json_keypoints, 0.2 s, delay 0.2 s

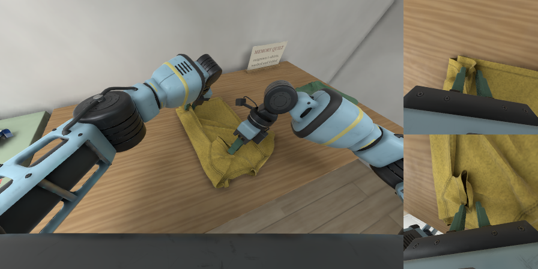R 460 -112 832, -16 38 -91, 65 -65 -38, 24. L 687 55 824, 22 35 -91, 39 -89 -25, 24. Base. Head 0 52. Camera 213 0 1226, 62 0 -79, 0 -100 0
{"right": {"points": [479.0, -157.3, 941.4, 446.1, -97.3, 840.4, 474.6, -125.9, 823.6]}, "left": {"points": [660.1, 12.7, 933.4, 695.3, 35.5, 818.8, 678.2, 74.2, 829.7]}, "base": [0.0, 0.0, 0.000], "head": [0.001, 0.906]}

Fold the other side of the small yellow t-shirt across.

{"right": {"points": [484.1, -163.3, 954.5, 450.2, -101.4, 854.5, 481.5, -133.4, 835.8]}, "left": {"points": [661.8, 5.8, 945.5, 697.8, 26.9, 830.4, 679.1, 69.4, 842.4]}, "head": [0.004, 0.906]}
